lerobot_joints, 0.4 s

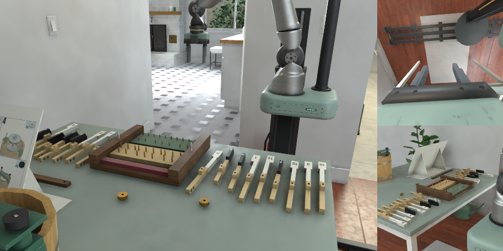R joints 81 10 2 114 0 56 -80, 120 -413 259, 0 0 -100, -2 100 0, 63. Torso joints 492. Base. Camera 1493 94 464, -87 -35 -34, -37 93 0
{"j1.pos": 80.9, "j2.pos": 9.6, "j3.pos": 2.0, "j4.pos": 114.1, "j5.pos": -0.4, "j6.pos": 56.4, "j7.pos": -80.0, "grip.pos": 57, "t1.pos": 492.0, "forward.pos": 0.0, "left.pos": 0.0, "turn_left.pos": 0.0}

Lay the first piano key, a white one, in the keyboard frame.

{"j1.pos": 74.3, "j2.pos": 8.4, "j3.pos": 6.3, "j4.pos": 119.7, "j5.pos": -1.2, "j6.pos": 52.0, "j7.pos": -78.5, "grip.pos": 34, "t1.pos": 492.0, "forward.pos": 0.0, "left.pos": 0.0, "turn_left.pos": 0.0}
